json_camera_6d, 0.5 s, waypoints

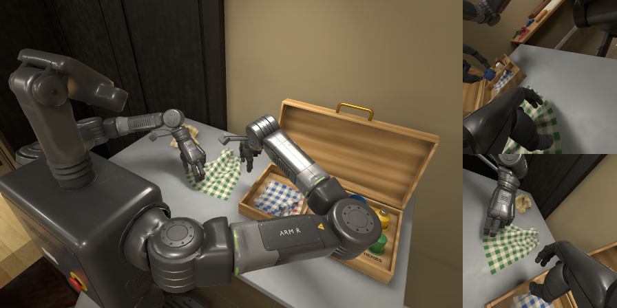R 54 32 882, 1 79 62, -16 -61 78, 39, tips 15 20 124, 24 74 125, 7 74 125, -10 40 66, -21 39 59. L -150 76 1012, 1 79 62, -67 -45 59, 63, tips 15 -8 125, 24 -86 125, 6 -86 125, -10 -40 66, -21 -39 60. Base. Camera 724, -1 -79 -62
{"right": {"position": [0.054, 0.032, 0.882], "rotation": [-0.987, 0.108, -0.117, -0.159, -0.606, 0.779], "gripper": 0.039, "thumb": [0.015, 0.020, 0.124], "index": [0.024, 0.074, 0.125], "middle": [0.007, 0.074, 0.125], "ring": [-0.010, 0.040, 0.066], "little": [-0.021, 0.039, 0.059]}, "left": {"position": [-0.150, 0.076, 1.012], "rotation": [-0.746, 0.416, -0.520, -0.666, -0.455, 0.592], "gripper": 0.063, "thumb": [0.015, -0.008, 0.125], "index": [0.024, -0.086, 0.125], "middle": [0.006, -0.086, 0.125], "ring": [-0.010, -0.040, 0.066], "little": [-0.021, -0.039, 0.060]}, "base": [0.000, 0.000, 0.000]}

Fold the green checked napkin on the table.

{"right": {"position": [0.019, 0.040, 0.894], "rotation": [-0.893, 0.282, -0.351, -0.450, -0.548, 0.705], "gripper": 0.039, "thumb": [0.015, 0.020, 0.124], "index": [0.024, 0.074, 0.125], "middle": [0.006, 0.074, 0.125], "ring": [-0.010, 0.040, 0.066], "little": [-0.021, 0.039, 0.059]}, "left": {"position": [-0.158, 0.062, 1.022], "rotation": [-0.825, 0.354, -0.441, -0.565, -0.503, 0.654], "gripper": 0.064, "thumb": [0.015, -0.008, 0.124], "index": [0.023, -0.086, 0.125], "middle": [0.006, -0.086, 0.125], "ring": [-0.010, -0.041, 0.066], "little": [-0.021, -0.039, 0.060]}, "base": [0.000, 0.000, 0.000]}
